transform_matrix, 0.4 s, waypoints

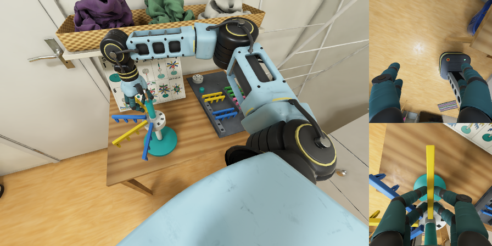R 496 -126 204, -2 -2 -100, 10 -99 2, 5, tips 19 -11 130, 19 11 130, -19 11 131, -19 -11 130. L 354 379 236, 0 0 -100, 0 -100 0, 112, tips 19 66 131, 19 -66 131, -19 -66 131, -19 66 131. Base. Head -38 54. Camera 111 -44 572, 46 -36 -81, -62 -79 0
right matrix: 0.995 0.100 -0.021 0.496 0.100 -0.995 -0.019 -0.126 -0.023 0.016 -1.000 0.204; gripper: 0.005; thumb: 0.019 -0.011 0.130; index: 0.019 0.011 0.130; middle: -0.019 0.011 0.131; ring: -0.019 -0.011 0.130
left matrix: 1.000 0.001 -0.002 0.354 0.001 -1.000 -0.002 0.379 -0.002 0.002 -1.000 0.236; gripper: 0.112; thumb: 0.019 0.066 0.131; index: 0.019 -0.066 0.131; middle: -0.019 -0.066 0.131; ring: -0.019 0.066 0.131
base: 0.000 0.000 0.000
head: -0.663 0.943

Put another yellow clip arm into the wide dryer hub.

right matrix: 0.995 0.101 -0.021 0.496 0.100 -0.995 -0.019 -0.126 -0.023 0.016 -1.000 0.195; gripper: 0.000; thumb: 0.019 0.007 0.121; index: 0.018 -0.019 0.110; middle: -0.020 -0.021 0.111; ring: -0.020 0.021 0.108
left matrix: 1.000 0.001 -0.002 0.354 0.001 -1.000 -0.001 0.379 -0.002 0.001 -1.000 0.236
